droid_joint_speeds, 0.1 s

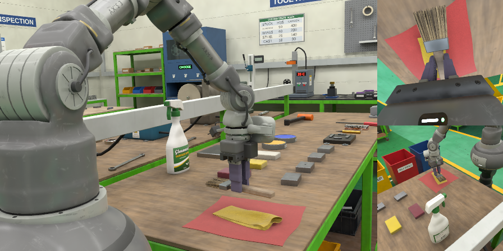R joints -12 52 -30 103 41 36 57, 517 -84 923, 1 0 -100, 99 -17 1, 21. Torso joints 216. Camera -303 -473 1213, 83 54 -14, 54 -84 -5

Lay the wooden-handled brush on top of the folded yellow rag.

[0.18, 0.17, 0.15, 0.05, 0.13, -0.21, -0.15, 1.00, 0.000]
